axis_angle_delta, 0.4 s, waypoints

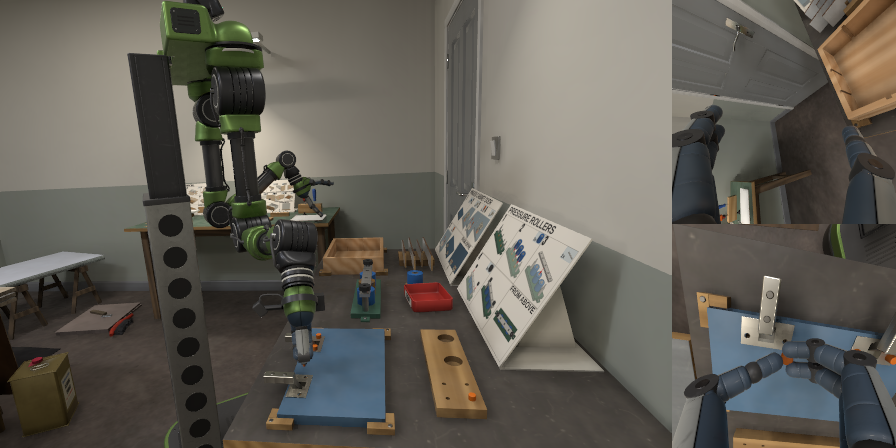R 59 -624 55, 0 1 -100, 33 94 1, 0, tips 0 -10 129, 12 7 130, -12 8 131. L 512 205 245, 86 1 -51, -49 -28 -83, 126, tips 0 75 145, 12 -74 147, -12 -74 147. Base. Camera -157 -1220 443, 44 88 -20, 89 -46 -5

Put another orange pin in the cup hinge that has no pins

right position: 0.0 -0.1 -1.9; gripper: 0.0; thumb: 0.0 0.2 -0.1; index: 0.0 -0.2 -0.1; middle: 0.0 -0.2 -0.1
base: 0.0 0.0 0.0
